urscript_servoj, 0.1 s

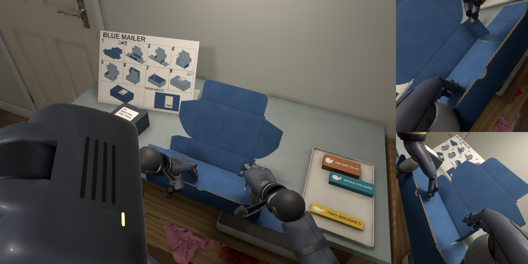R joints 24 44 -31 125 43 -60 9, 497 -129 879, 26 15 -95, 72 63 30, 96, tips 16 -13 123, 21 105 124, 4 106 126, -13 106 122, -28 103 103. L joints 38 34 -55 120 28 -82 42, 475 79 817, -1 1 -100, -93 38 1, 96, tips 15 8 124, 21 -106 124, 4 -108 125, -13 -107 122, -28 -105 102. Torso joints 642. Base. Camera -27 -184 1601, 67 28 -69, 40 -92 1
servoj([0.4105, 0.7676, -0.5473, 2.1876, 0.7484, -1.0459, 0.1643]) # right
rq_move(0) # right
set_thumb([0.016, -0.013, 0.123]) # right
set_index([0.021, 0.105, 0.124]) # right
set_middle([0.004, 0.106, 0.126]) # right
set_ring([-0.013, 0.106, 0.122]) # right
set_little([-0.028, 0.103, 0.103]) # right
servoj([0.6580, 0.5951, -0.9585, 2.0946, 0.4908, -1.4253, 0.7245]) # left
rq_move(0) # left
set_thumb([0.015, 0.008, 0.124]) # left
set_index([0.021, -0.106, 0.124]) # left
set_middle([0.004, -0.108, 0.125]) # left
set_ring([-0.013, -0.107, 0.122]) # left
set_little([-0.028, -0.105, 0.102]) # left
set_torso([0.642])
set_base([0.000, 0.000, 0.0000])

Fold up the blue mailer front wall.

servoj([0.4941, 0.7034, -0.5823, 2.0733, 0.8036, -1.0313, 0.1033]) # right
set_thumb([0.015, -0.012, 0.123]) # right
set_ring([-0.013, 0.107, 0.122]) # right
set_little([-0.028, 0.104, 0.102]) # right
servoj([0.6593, 0.5894, -0.9635, 2.0710, 0.5138, -1.4378, 0.7181]) # left
rq_move(29) # left
set_thumb([0.015, 0.011, 0.123]) # left
set_index([0.021, -0.107, 0.124]) # left
set_middle([0.004, -0.098, 0.128]) # left
set_ring([-0.013, -0.106, 0.122]) # left
set_little([-0.029, -0.105, 0.102]) # left
